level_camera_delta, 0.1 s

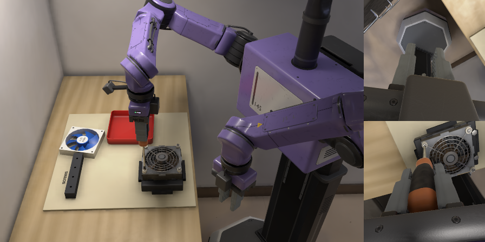R -94 720 816, 0 100 0, 9 0 100, 30. L 134 765 619, 0 100 0, -68 0 74, 27. Camera 948, 1 64 77, 100 -2 0

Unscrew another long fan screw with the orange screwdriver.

R499502501499418499490 L500500500500500500500
